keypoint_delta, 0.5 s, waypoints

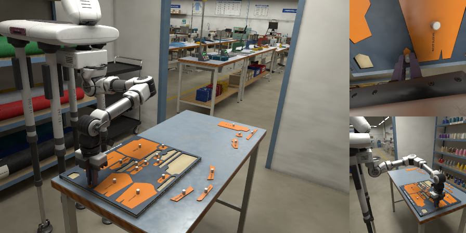R -273 589 839, 0 100 0, 89 0 -46, 11. Base. Camera 622, 2 35 94, 100 -6 0

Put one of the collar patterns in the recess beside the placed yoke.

R500502500480500510521500489 B500500500
